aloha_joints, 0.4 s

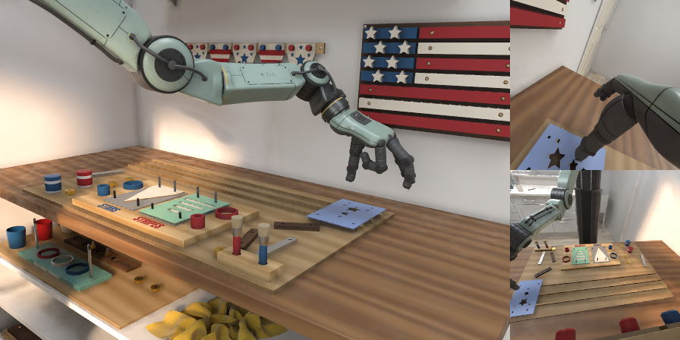R joints -3 46 45 -41 -68 82, 855 -76 121, 23 -4 -97, 38 -92 13, 115, tips 19 -13 147, 31 124 150, 8 125 150, -13 49 79. Torso joints 700. Base. Camera 159 -825 380, 45 86 -24, 89 -45 2
[-0.057, 0.796, 0.787, -0.709, -1.190, 1.426, 1.00, 0.019, -0.013, 0.147, 0.031, 0.124, 0.150, 0.008, 0.125, 0.150, -0.013, 0.049, 0.079, 0.700, 0.000, 0.000, 0.000]

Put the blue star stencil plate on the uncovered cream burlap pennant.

[-0.057, 0.795, 0.789, -0.708, -1.190, 1.424, 1.00, 0.020, -0.012, 0.147, 0.031, 0.125, 0.150, 0.008, 0.125, 0.150, -0.013, 0.049, 0.079, 0.662, 0.000, 0.000, 0.000]
